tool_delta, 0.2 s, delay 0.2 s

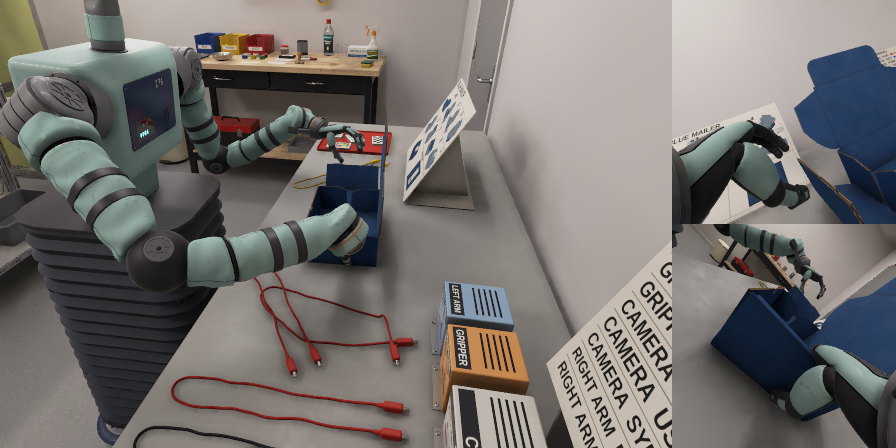R 32 519 737, 6 98 19, 22 -20 96, 4, tips 12 33 102, 18 48 104, 4 50 104. L 42 410 1093, 44 68 -59, -80 59 9, 48, tips 12 -9 104, 18 -70 105, 3 -70 105. Base. Camera 532, 0 50 86, 100 -1 0

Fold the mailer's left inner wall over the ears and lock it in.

R500497512501501500497t505523488i499483492m500491496 L474540549506499491501t500500500i500500500 B500500500
